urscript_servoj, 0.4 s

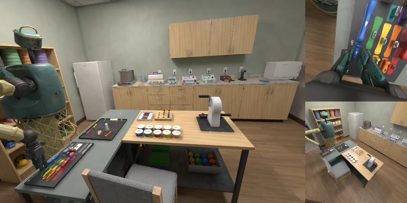R joints 147 78 -13 127 66 48 144, 408 -495 50, 0 0 -100, 100 -9 0, 24. Torso joints 762. Base. Camera 1313 -1060 712, -16 93 -33, 99 15 -6
servoj([2.5669, 1.3592, -0.2246, 2.2244, 1.1566, 0.8324, 2.5196])
rq_move(200)
set_torso([0.762])
set_base([0.000, 0.000, 0.0000])

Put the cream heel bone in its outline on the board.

servoj([2.5386, 1.3317, -0.1000, 2.3050, 1.1937, 0.9198, 2.4983])
set_base([0.000, 0.000, -0.0003])
